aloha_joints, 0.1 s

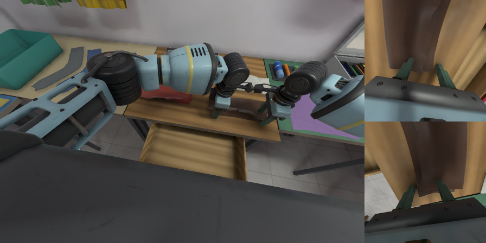R joints 99 49 -74 101 74 -90 -39, 528 -272 800, 4 -1 -100, 100 -3 4, 56. L joints 112 -4 -93 68 80 -85 -19, 532 -78 798, 4 1 -100, -100 2 -4, 58. Torso joints 356. Base. Head 10 60. Camera 197 12 1240, 49 9 -87, 17 -98 0
[1.958, -0.063, -1.617, 1.182, 1.402, -1.478, -0.328, 0.53, 1.730, 0.861, -1.300, 1.764, 1.292, -1.575, -0.675, 0.51, 0.356, 0.000, 0.000, 0.000, 0.174, 1.047]

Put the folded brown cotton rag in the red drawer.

[1.951, -0.064, -1.620, 1.178, 1.397, -1.472, -0.330, 0.53, 1.723, 0.860, -1.302, 1.761, 1.286, -1.568, -0.677, 0.51, 0.356, 0.000, 0.000, 0.000, 0.174, 1.047]
